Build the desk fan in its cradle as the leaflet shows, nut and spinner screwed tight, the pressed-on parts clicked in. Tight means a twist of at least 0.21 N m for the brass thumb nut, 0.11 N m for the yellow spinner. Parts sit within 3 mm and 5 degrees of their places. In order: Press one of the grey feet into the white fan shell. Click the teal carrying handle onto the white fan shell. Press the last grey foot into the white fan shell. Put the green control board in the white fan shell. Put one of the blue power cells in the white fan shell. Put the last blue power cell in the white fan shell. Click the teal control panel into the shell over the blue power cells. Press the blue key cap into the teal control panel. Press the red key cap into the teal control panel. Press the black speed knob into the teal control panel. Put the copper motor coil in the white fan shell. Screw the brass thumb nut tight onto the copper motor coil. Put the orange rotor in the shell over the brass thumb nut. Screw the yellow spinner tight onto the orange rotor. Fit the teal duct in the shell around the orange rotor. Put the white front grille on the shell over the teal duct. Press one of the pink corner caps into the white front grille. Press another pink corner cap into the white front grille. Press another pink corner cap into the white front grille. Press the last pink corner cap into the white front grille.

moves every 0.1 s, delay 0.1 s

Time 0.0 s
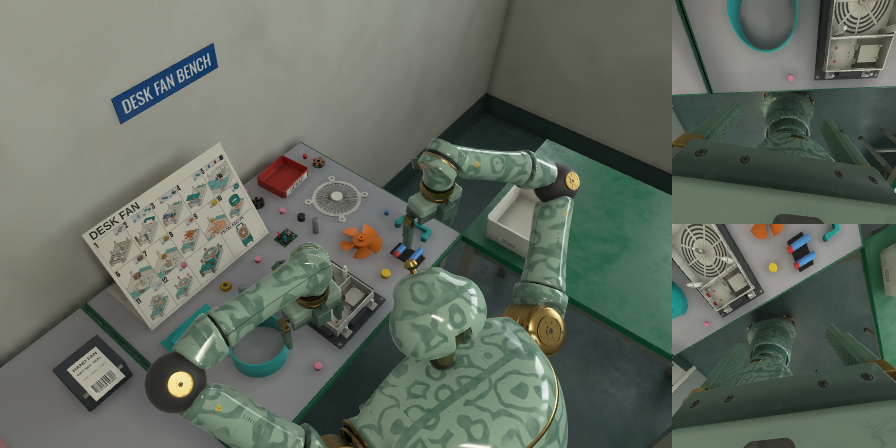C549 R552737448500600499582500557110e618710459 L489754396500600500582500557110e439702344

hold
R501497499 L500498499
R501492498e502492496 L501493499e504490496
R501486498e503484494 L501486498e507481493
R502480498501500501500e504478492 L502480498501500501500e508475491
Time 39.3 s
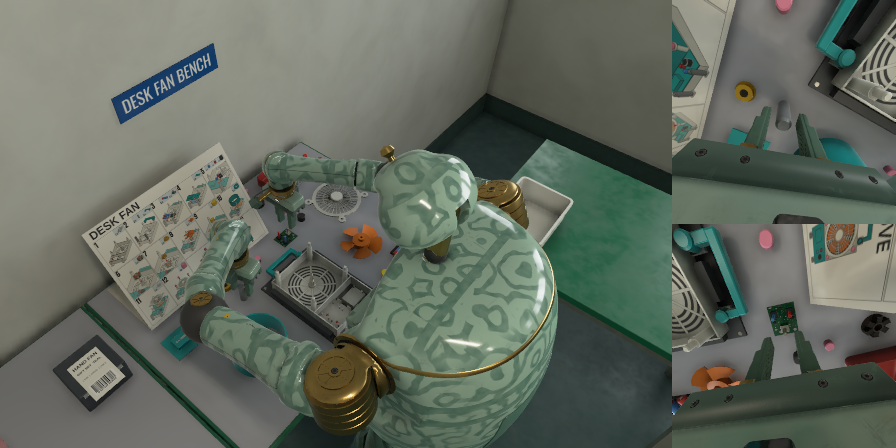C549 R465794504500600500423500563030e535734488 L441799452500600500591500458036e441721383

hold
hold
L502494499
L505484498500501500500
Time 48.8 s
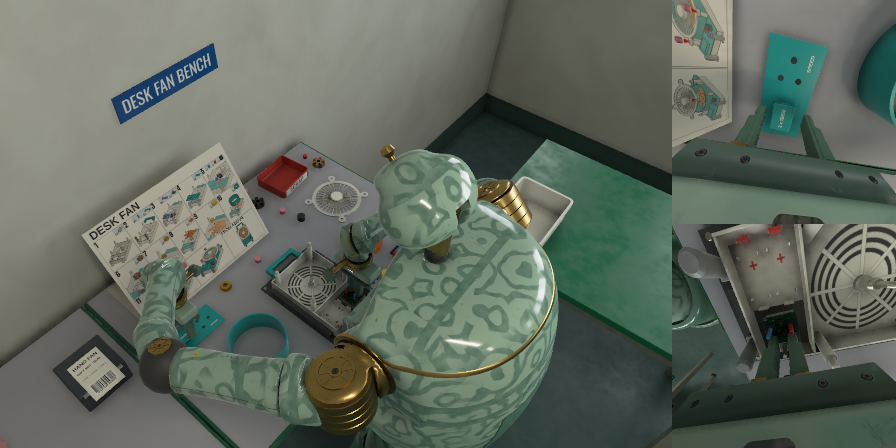C549 R512800451499600500423500564013e571748494 L408799424500600500575500434050e428718358

R501504499
R501503499
hold
hold
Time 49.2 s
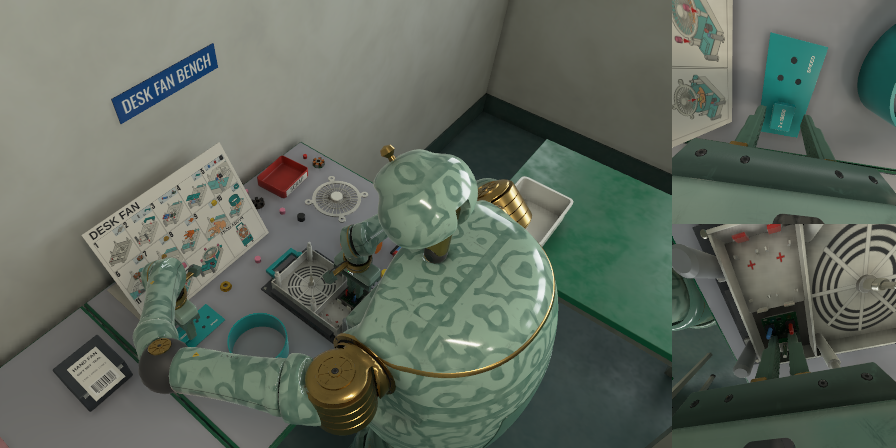C549 R512801451499600500423499564013e571749494 L408799424500600500575500434050e428718358

hold
R500500499500500500510
R500500499500500500506
hold
hold
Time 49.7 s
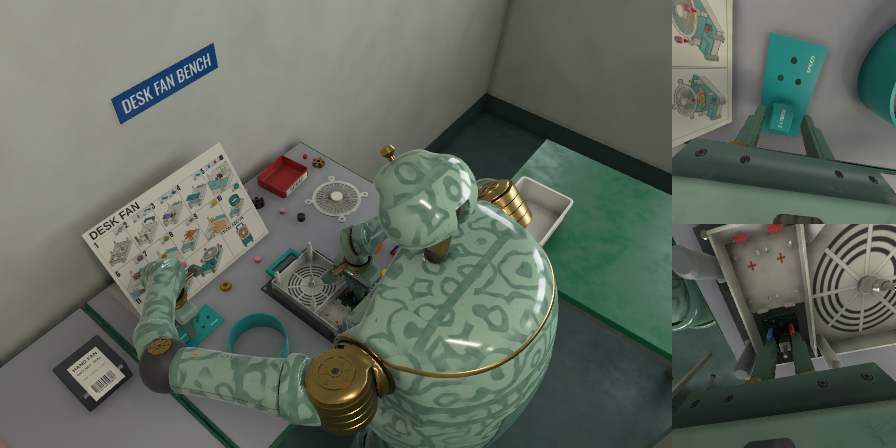C549 R512802451499600500423499564019e571749494 L408799424500600500575500434050e428718358

R501493501
R502481502
R505475506
R511477512
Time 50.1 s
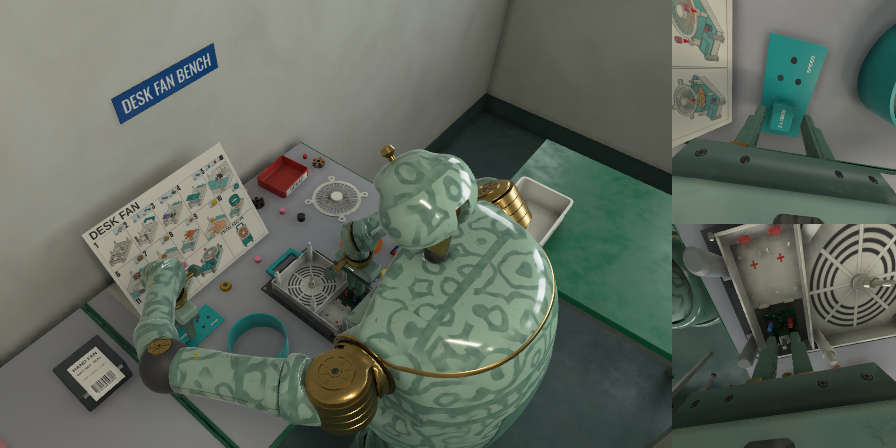C549 R513796451499600500423499564019e571747495 L408799424500600500575500434050e428718358

R520485521500501500511
R527494530
R531500535500501499500e549486506
R533503536
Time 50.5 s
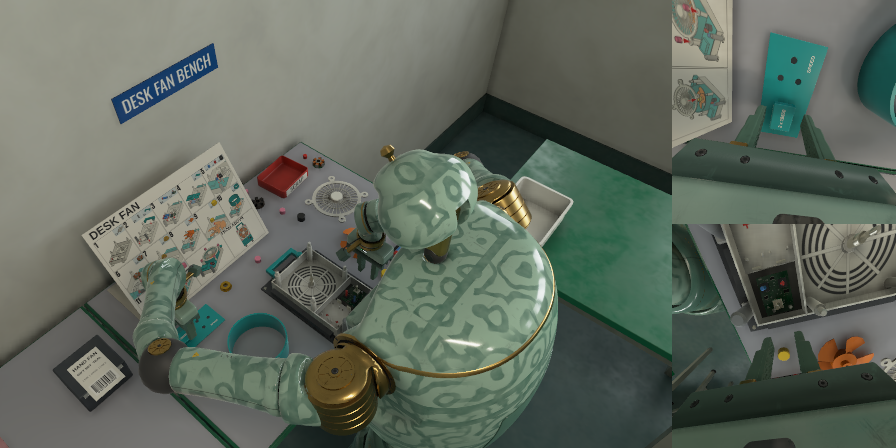C549 R522791462498600500424499565030e581739501 L408799424500600500575500434050e428718358

R534504536
R533504536500500499500
R532504536500501499500
R531504534
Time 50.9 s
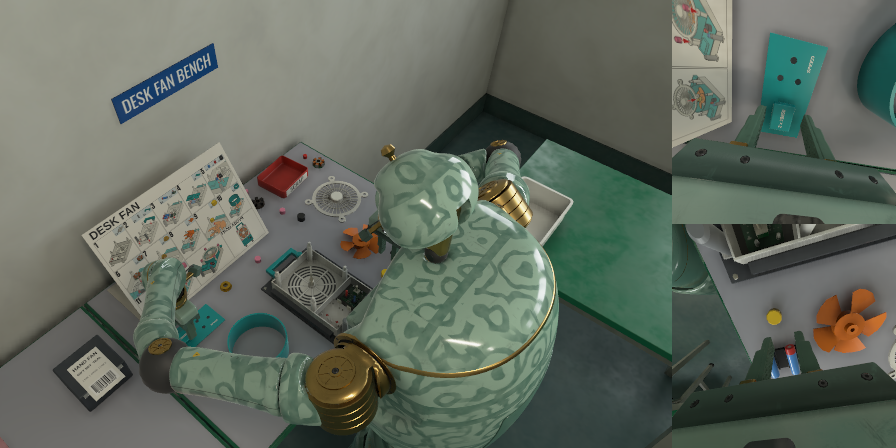C549 R536793478500600500424500565030e602731501 L408799424500600500575500434050e429718358

R526505529
R519506521
R511505512
R505502505
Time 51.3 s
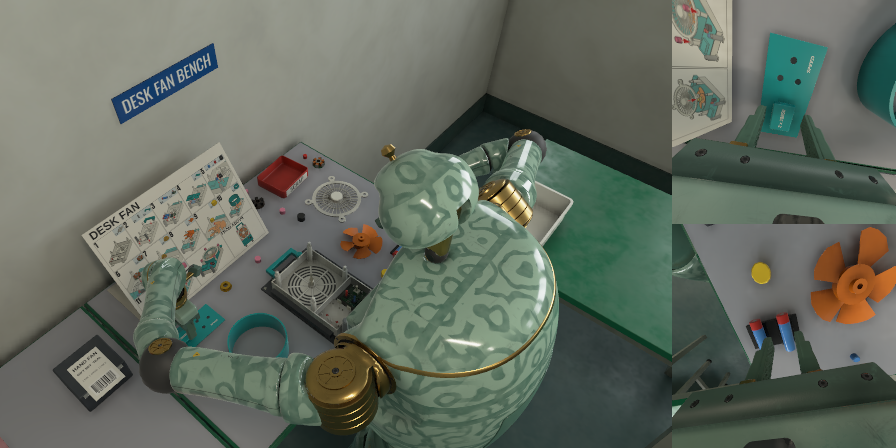C549 R546795489500600500425500566030e614721500 L408799424500600500575500434050e429718358

hold
hold
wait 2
R500508501499500500500
R500516503499499500500
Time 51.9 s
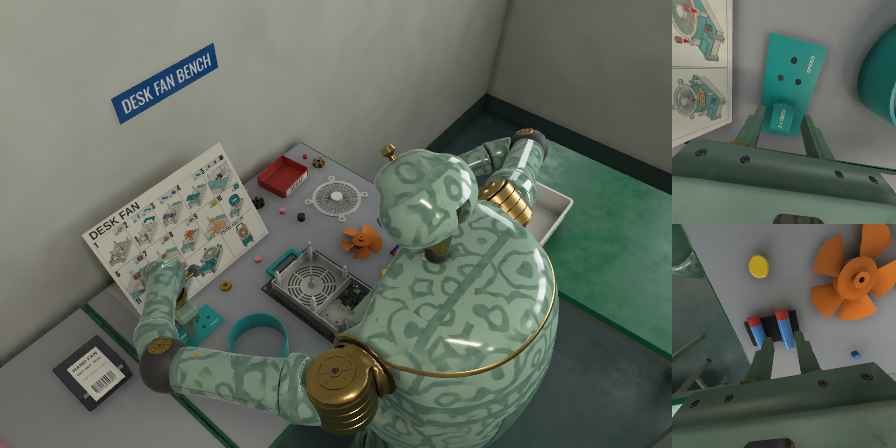C549 R546796490500600500425500566030e615720500 L408799424500600500575500434050e429718358

R500519502499499500500
R500517501
R500511500
R501506500
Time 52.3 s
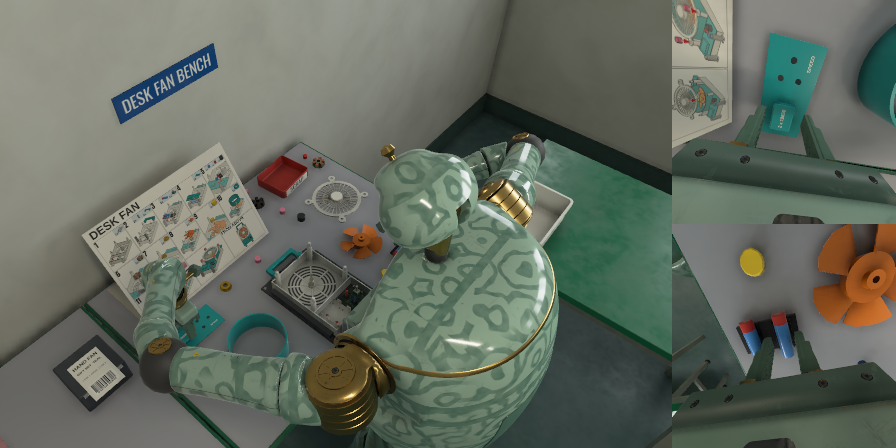C549 R546804491500600499424501565030e614724499 L408799424500600500575500434050e429718358

hold
hold
hold
R500499500500500501479
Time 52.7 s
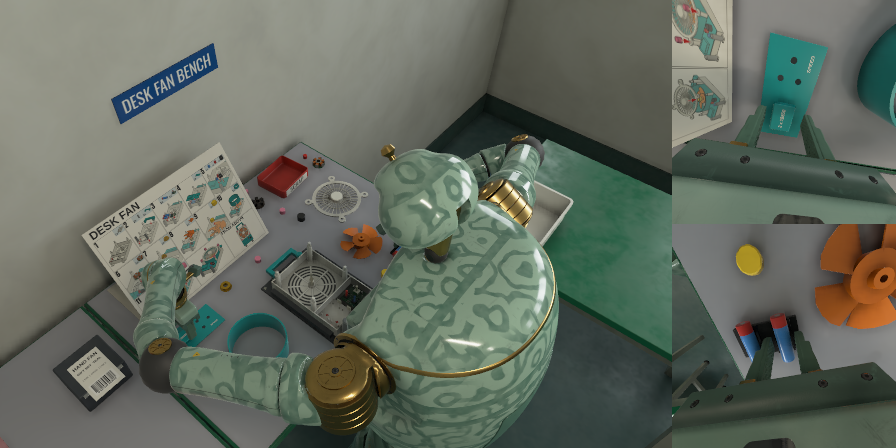C549 R546805491500600499424501565030e614724499 L408799424500600500575500434050e429718358

hold
R500500500500500500500
hold
R500494499
